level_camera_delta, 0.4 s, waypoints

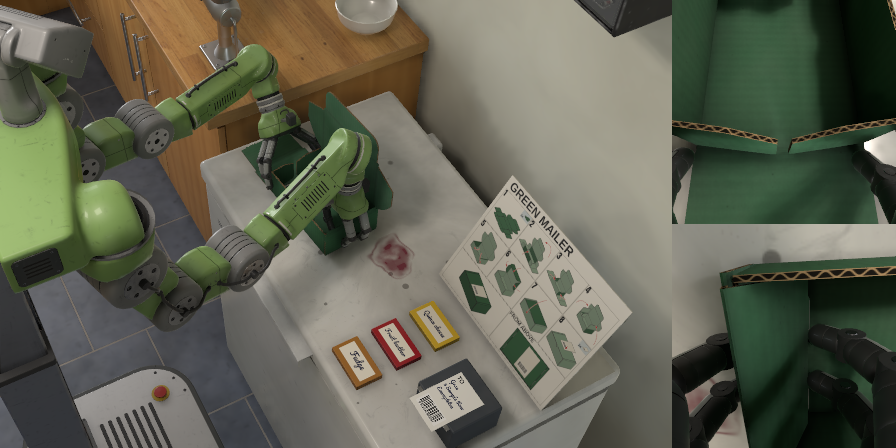R 56 1596 1234, 0 100 1, -55 0 84, 34, tips 19 -26 147, 18 24 147, -18 24 147, -18 -25 147. L -54 1597 1399, 35 73 -59, -85 -2 -53, 126, tips 18 76 145, 18 -80 143, -18 -73 143, -18 59 145. Base. Camera 1623, 2 79 62, 100 -2 0

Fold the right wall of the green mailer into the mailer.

R504500502505499492484t499501499i500495500m500499500r500501500 L498513496502501497499t500499500i500506503m500501500r500500502 B500500500
